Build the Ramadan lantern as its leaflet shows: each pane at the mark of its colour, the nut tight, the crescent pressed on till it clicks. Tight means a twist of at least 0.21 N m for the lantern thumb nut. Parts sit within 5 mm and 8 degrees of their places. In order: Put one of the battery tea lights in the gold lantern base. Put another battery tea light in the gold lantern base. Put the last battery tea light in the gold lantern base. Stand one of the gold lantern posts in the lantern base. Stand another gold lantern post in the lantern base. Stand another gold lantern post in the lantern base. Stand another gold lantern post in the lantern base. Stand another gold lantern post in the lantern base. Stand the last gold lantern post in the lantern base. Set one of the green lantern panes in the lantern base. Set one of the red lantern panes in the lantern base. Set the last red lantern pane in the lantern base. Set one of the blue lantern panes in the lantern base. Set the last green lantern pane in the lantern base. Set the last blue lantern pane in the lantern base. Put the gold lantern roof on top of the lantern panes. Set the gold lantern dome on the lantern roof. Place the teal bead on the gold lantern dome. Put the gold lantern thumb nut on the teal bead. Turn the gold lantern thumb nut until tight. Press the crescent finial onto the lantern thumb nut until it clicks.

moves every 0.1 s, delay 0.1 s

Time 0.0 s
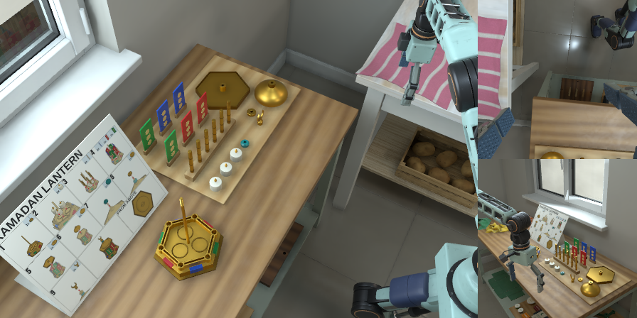C554 R615748493500600500485500401138e608661408

hold
B502498498
B508494492
B515487483
B523480475
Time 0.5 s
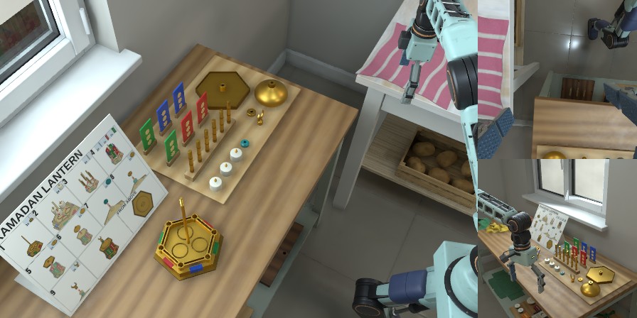C554 R616748497500600500483500401138e606660412

B529475468
B534470462
B538466457
B540464455
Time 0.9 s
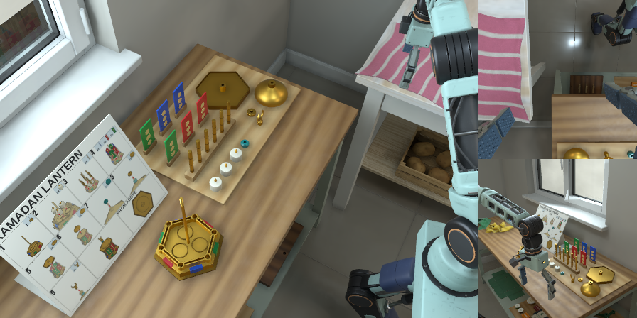C554 R620748514500600500472500404138e602661430

B542463454
B541464455
B539465457
B536468459
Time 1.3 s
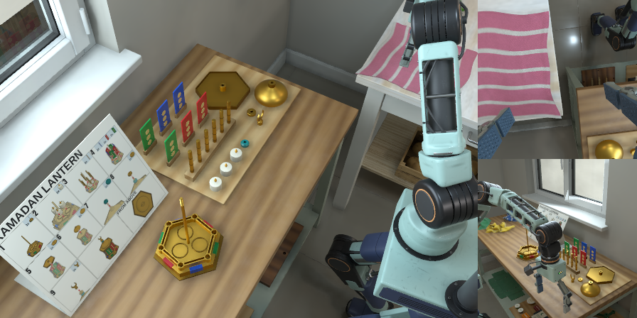C554 R626749532500600500461500408138e599661448

B531472465
B526477471
B519484479
B511491487
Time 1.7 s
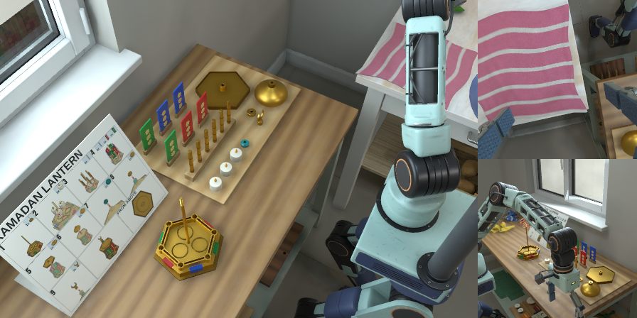C554 R634749547500600500451500413138e598661469

hold
hold
hold
hold
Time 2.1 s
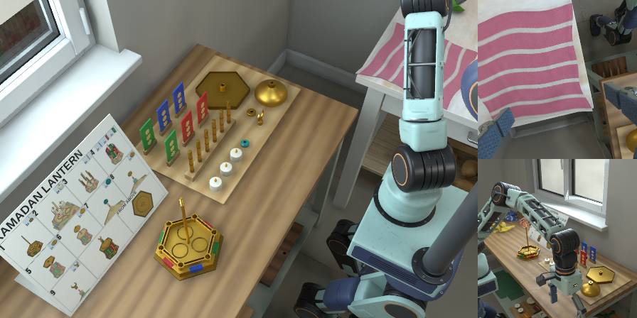C554 R635748547500600500451500413138e598661470

hold
R492498495500502500460
R482497490500504500460
R468499483500507499460
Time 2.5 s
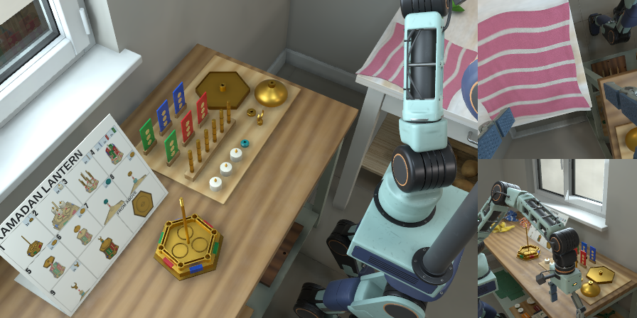C554 R633748546500600500449500414136e597660469

R458503478499509498460
R454506475498510498460
R453508475498511499460
R453509474499511499462
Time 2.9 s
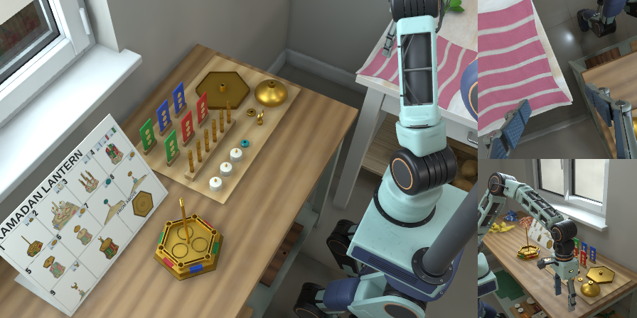C554 R612750535502600499436500423078e586652457

R453509474499510500500
R453509474498510500500
R453509475498511499500e481496481
R452509475498511499500e481496481
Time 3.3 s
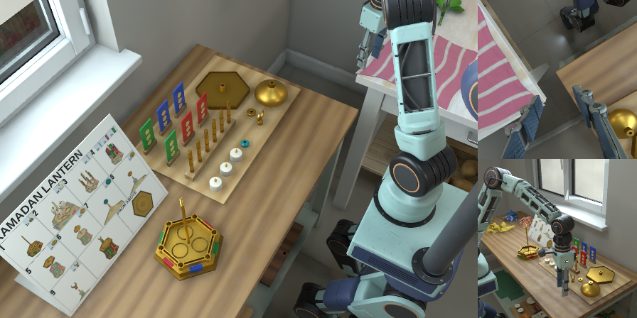C554 R592754524503600497424501434054e579648447

R452509474498510500500e485497482
R453509474498510500500
R453509474499511500500
R452509475499511500500
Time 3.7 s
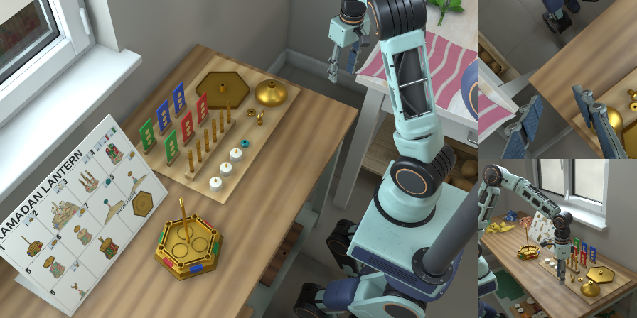C554 R572758513504600495415501447054e572647439

R453509474498510500500
R453510474498510500500
R453510475498511500500
R453509475498511500500
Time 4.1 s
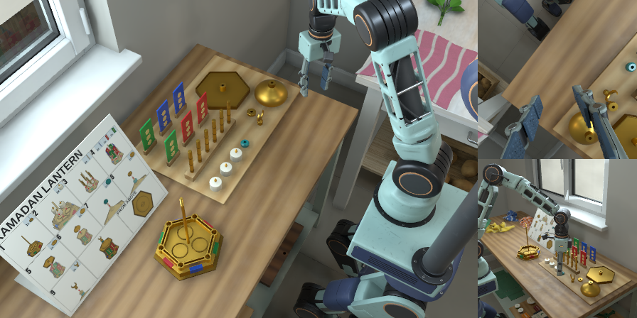C554 R551763501504600492408500462054e566648434

R452509475498511500500
R453509474499510500500e480507488
R453509474499510500500e480508487
R453509474498510501500e480509489
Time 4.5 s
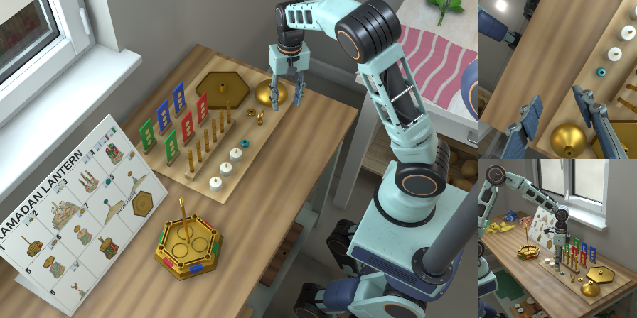C554 R531766490503599490403501477054e557651429

R453510474498511501500
R453510475499511501500
R454510476499510500500
R459510478498509501500
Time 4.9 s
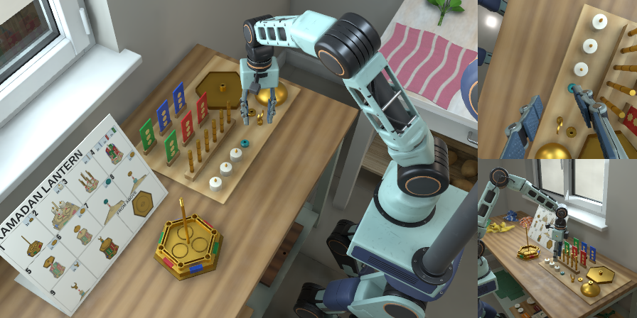C554 R513770480502599488400500491054e550655425

R466512481498507501500
R480515489499505501500
R491518495
R497518499
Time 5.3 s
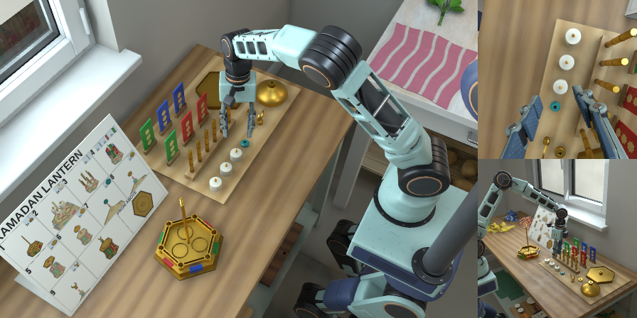C554 R501776474500599486400500500054e543660423

R499515500
R500508500
R501503500
hold
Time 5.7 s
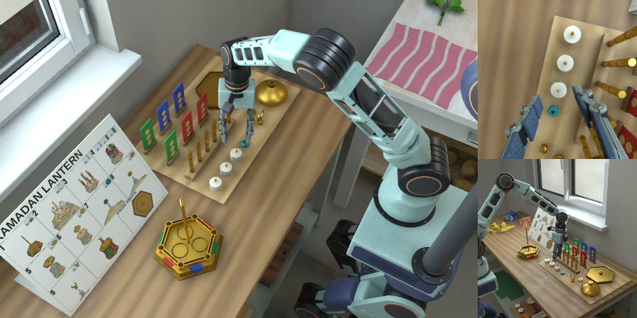C554 R500781474500599486400500500054e541663424

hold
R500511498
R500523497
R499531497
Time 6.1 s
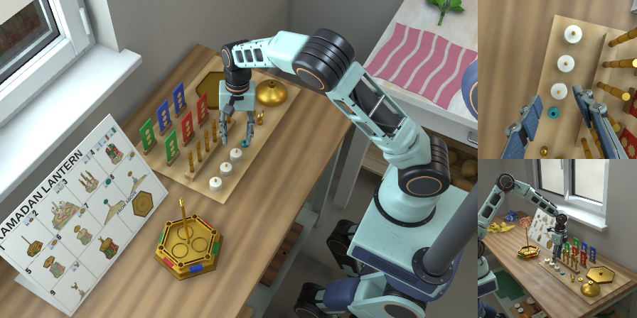C554 R501784473500599486400500500054e541663425

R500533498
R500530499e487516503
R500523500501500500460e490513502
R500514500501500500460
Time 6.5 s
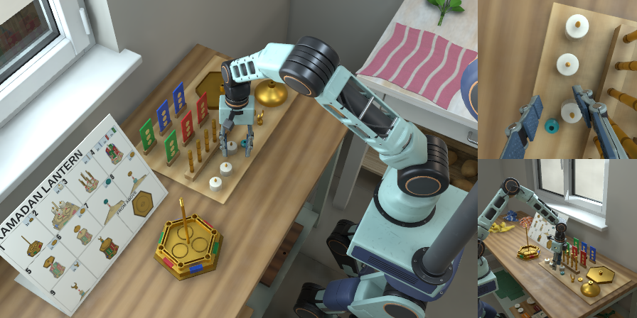C554 R500799472500599486400500500054e534671427

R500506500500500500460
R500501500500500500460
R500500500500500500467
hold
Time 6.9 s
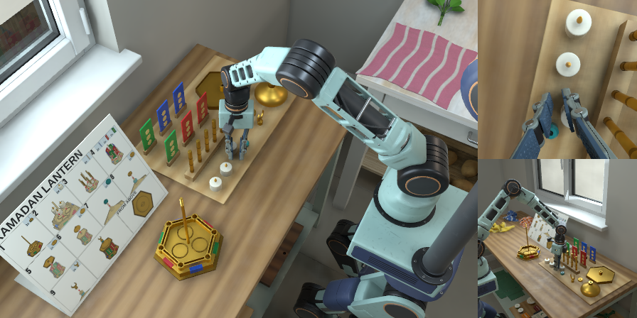C554 R500800472500599486400500500005e534672428

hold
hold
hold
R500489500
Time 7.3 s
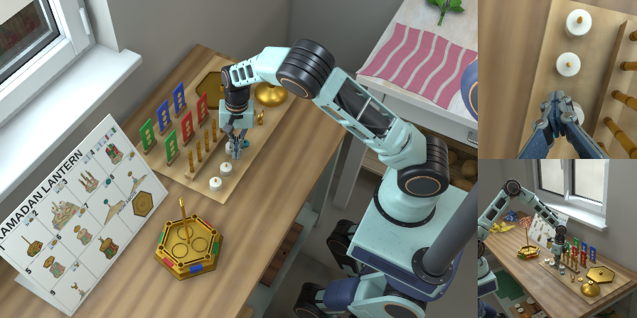C554 R500800472500599486400500500000e534672428

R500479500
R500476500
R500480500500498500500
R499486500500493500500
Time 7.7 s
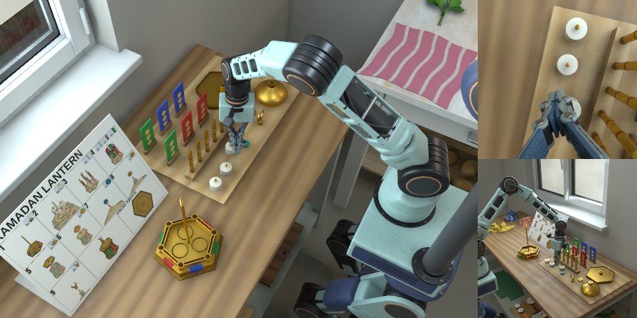C554 R500792472500599486400500500000e536668426

R500491500500488500500
R499494501500484500500
R499495502500482500540
R498496503500481500540
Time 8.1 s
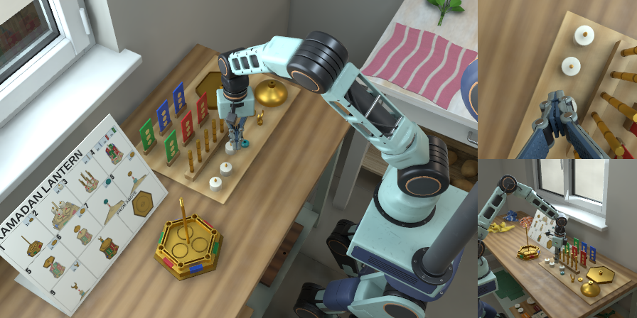C554 R500788473503599487403500477001e539666426

R498497504500481500540
R498498505500481500540
R498498504500482500529
R497498504500482500500
